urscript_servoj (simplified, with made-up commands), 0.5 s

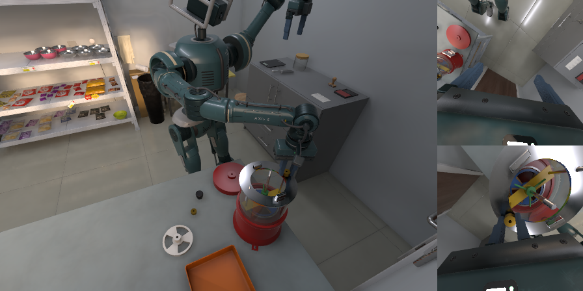R joints 95 18 -91 47 93 -93 -103, 622 -178 278, 0 0 -100, -74 -67 0, 22. L joints -8 134 48 98 -38 109 -140, 318 269 568, 0 0 -100, 0 100 0, 110. Torso joints 467. Base. Camera 763 -653 775, -52 54 -66, 72 70 1
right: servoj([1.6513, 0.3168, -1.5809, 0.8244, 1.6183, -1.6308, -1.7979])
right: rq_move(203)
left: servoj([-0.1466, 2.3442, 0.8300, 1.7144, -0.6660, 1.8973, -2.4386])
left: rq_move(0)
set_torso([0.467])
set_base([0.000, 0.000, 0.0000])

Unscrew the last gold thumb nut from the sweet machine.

right: servoj([1.6432, 0.3165, -1.5670, 0.8239, 1.6046, -1.6342, -2.7365])
right: rq_move(255)
left: servoj([-0.1470, 2.3415, 0.8286, 1.7197, -0.6676, 1.8937, -2.4369])
set_torso([0.468])
set_base([0.000, 0.000, 0.0001])
